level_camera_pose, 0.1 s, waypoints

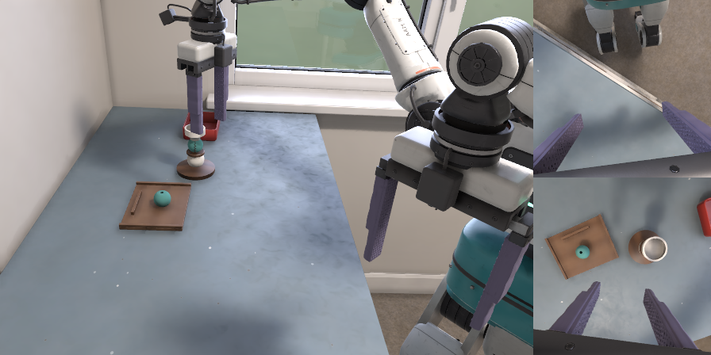R -95 387 864, 0 100 0, 49 0 87, 70. L 201 361 394, 0 100 0, 68 0 -73, 128. Base. Camera 555, 3 51 86, 100 -6 0
R476597466500600500549500587070 L550590349500600500568500427128 B500500500

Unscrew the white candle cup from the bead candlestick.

R475597470500600500581499558071 B501500500
